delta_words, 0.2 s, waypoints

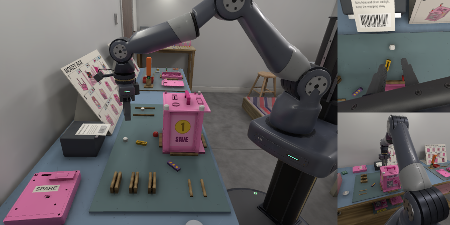R -136 325 644, 1 100 0, -29 0 96, 31. Base. Camera 443, 2 44 90, 100 -4 0

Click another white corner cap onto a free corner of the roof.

R down 35 tipaway 0 B500500500
